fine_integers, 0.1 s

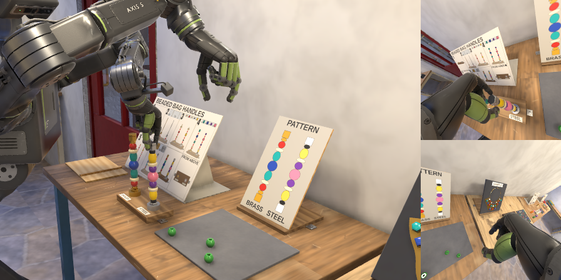R 519 -328 399, -1 0 -100, 92 -39 -1, 20, tips 15 22 125, 15 72 125, 6 43 73, -10 40 66, -21 39 59. L 380 -71 222, 1 0 -100, -43 -90 0, 19, tips 15 -23 124, 15 -71 125, 7 -43 74, -10 -40 66, -22 -39 59. Base. Camera 365 -1178 547, 15 95 -27, 99 -16 2
51927,-32812,39943,-26114,-17345,82,2013,1505,2240,12468,1502,7197,12527,590,4309,7338,-1007,4003,6594,-2123,3896,5941,37987,-7097,22187,-30640,6917,-156,1882,1479,-2322,12428,1485,-7100,12525,654,-4307,7432,-1002,-3989,6570,-2175,-3934,5925,0,0,0

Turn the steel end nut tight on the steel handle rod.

51899,-32835,39945,-26122,-17349,93,2015,1524,2229,12430,1524,7189,12492,579,4333,7376,-1010,4006,6601,-2092,3897,5947,37963,-7127,22198,-30640,6943,-156,1273,1477,-2717,12427,1485,-6600,12525,649,-4321,7457,-1005,-4052,6510,-2156,-3937,5934,5,-2,-2
